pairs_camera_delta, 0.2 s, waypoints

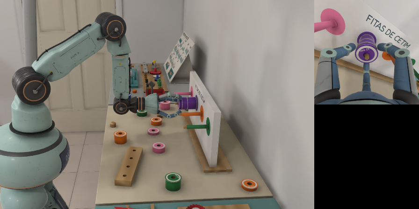R 93 -5 1527, 100 -2 8, 8 38 -92, 60, tips 0 -38 146, 32 19 147, -34 19 147. Base. Camera 729, 1 -92 -38

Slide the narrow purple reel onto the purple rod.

position x=-10 y=+0 z=-1 grip=+11 thumb thumb_x=+0 thumb_y=-5 thumb_z=+0 index index_x=+5 index_y=+3 index_z=+0 middle middle_x=-5 middle_y=+3 middle_z=+0 | base forward=+0 left=+0 turn_left=+0.0
